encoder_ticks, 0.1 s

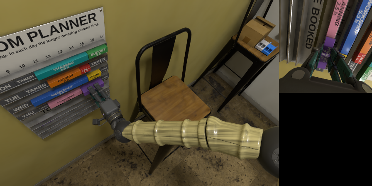R joints 116 10 38 90 -8 52 57, 1010 73 988, 94 33 1, -1 0 100, 25. Torso joints 537. Base. Camera 574 82 1633, 48 -26 -84, -31 -94 11
3371,2159,2482,3070,1954,2640,2696,25,537,0,0,2048

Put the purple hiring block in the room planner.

3367,2156,2482,3061,1954,2636,2697,0,537,0,0,2048
